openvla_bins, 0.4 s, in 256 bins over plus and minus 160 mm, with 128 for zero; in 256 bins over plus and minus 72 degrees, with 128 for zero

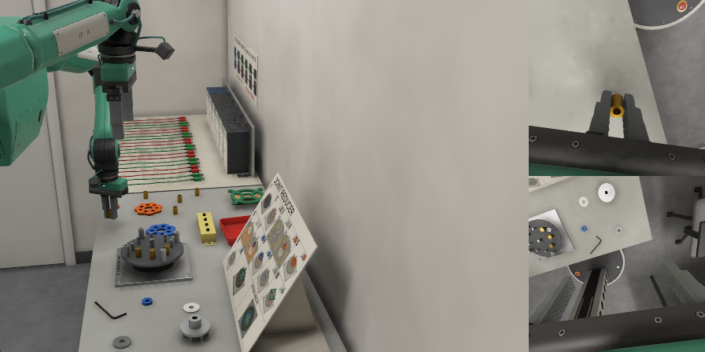R -272 -102 1156, -1 93 37, 6 37 -93, 110. L -479 120 1873, -1 93 37, -95 -13 30, 15. Base. Camera 843, 1 -93 -37

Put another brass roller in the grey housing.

128 128 128 128 128 128 255 163 120 49 128 127 127 0 128 128 128
